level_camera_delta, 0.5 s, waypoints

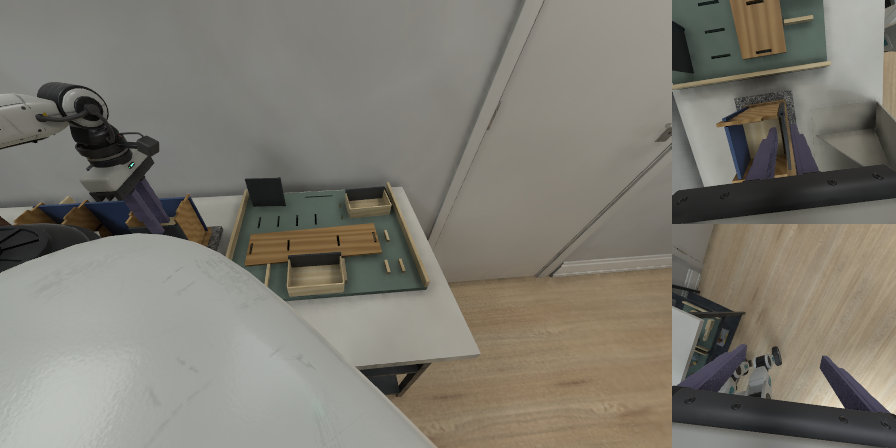R 455 241 -151, 0 100 0, 37 0 -93, 128. L -409 397 400, 0 100 0, 9 0 -100, 23. Base. Head 43 45. Camera 1361, 0 71 71, 100 0 0

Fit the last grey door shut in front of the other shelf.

R500500500 L523443528500500500500 B500500501 E499500
